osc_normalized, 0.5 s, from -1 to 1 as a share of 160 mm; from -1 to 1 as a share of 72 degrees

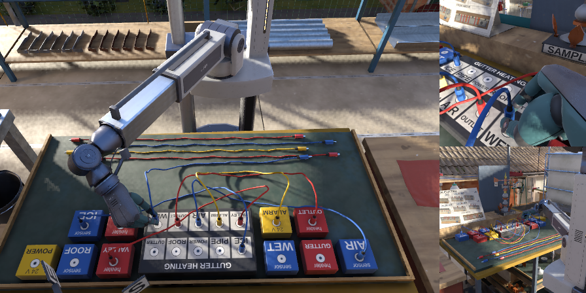R 741 -218 95, -8 58 -81, 97 22 6, 0, tips 16 40 122, 16 63 122, 7 32 70, -8 29 63, -17 31 56. Base. Camera 1138 -63 849, -64 4 -77, 6 100 0

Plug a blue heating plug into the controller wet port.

[0.000, 0.005, -0.069, 0.000, -0.006, 0.000, 1.00, 0.000, 0.000, 0.000, 0.000, 0.000, 0.000, 0.000, 0.000, 0.000, 0.000, 0.000, 0.000, 0.000, 0.000, 0.000, 0.000, 0.000, 0.000]
